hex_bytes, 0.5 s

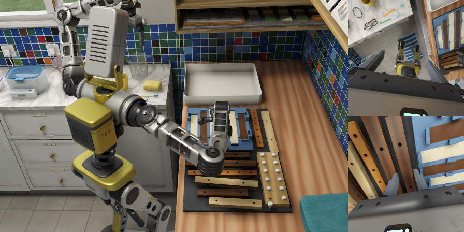R 141 1065 1168, 0 100 0, 6 0 100, 41. L -228 704 1515, 0 100 0, 79 0 -62, 110. Base. Camera 1132, -3 60 80, 100 6 0

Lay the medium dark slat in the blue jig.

7FF7FB88580180081DA19800800800800800800000800800800
